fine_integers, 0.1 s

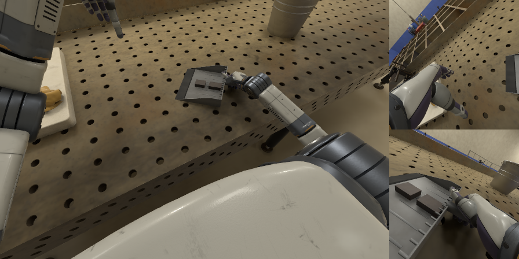R 550 -455 0, 37 10 -92, 82 -50 27, 0, tips 65 96 79, 21 47 99, 5 45 97, -11 42 92, -27 42 85. L 622 -55 333, 0 0 -100, -100 0 0, 96, tips 15 12 123, 21 -106 124, 4 -106 125, -13 -107 122, -28 -104 102. Base. Camera 112 -32 517, 49 -25 -84, -46 -89 0
54981,-45461,0,25766,15118,5714,0,6458,9559,7943,2109,4653,9935,484,4540,9677,-1067,4227,9235,-2703,4212,8531,62220,-5506,33324,22223,-22202,2,9600,1503,1197,12309,2111,-10564,12424,399,-10617,12530,-1256,-10692,12153,-2816,-10435,10223,0,0,0

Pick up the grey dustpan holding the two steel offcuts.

54985,-45428,-247,25813,15078,5831,0,6472,9590,7928,2020,3805,9180,585,3787,8775,-971,3523,8388,-2459,3609,7880,62254,-5548,33298,22222,-22199,-6,9600,1503,1196,12309,2111,-10564,12424,399,-10617,12530,-1256,-10692,12153,-2816,-10435,10223,0,0,0
